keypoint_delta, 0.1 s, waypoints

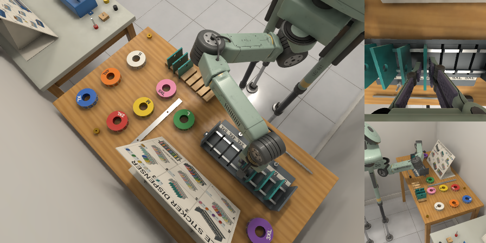R 213 836 133, 1 100 0, -72 1 70, 17. Base. Camera 904, -3 94 34, 100 3 0

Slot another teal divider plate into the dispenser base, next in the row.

R500499501504500495497501501 B500500500
